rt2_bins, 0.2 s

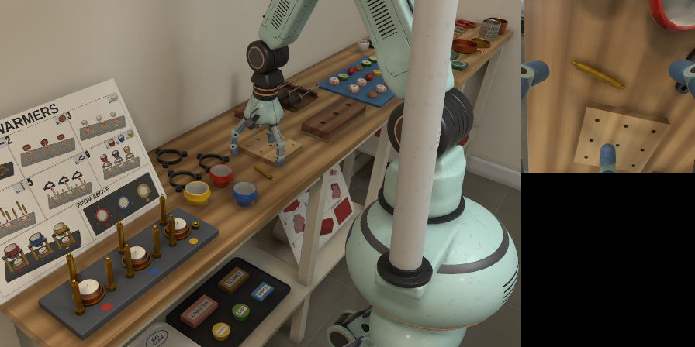R 379 -54 70, 0 0 -100, 96 -28 0, 120, tips 0 -67 147, 59 34 147, -59 34 147. Base. Camera -229 873 737, 45 -70 -55, -81 -58 6

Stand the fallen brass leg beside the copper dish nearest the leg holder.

0 105 134 117 128 127 114 69 128 130 128 124 126 128 133 124 128 128 128 128
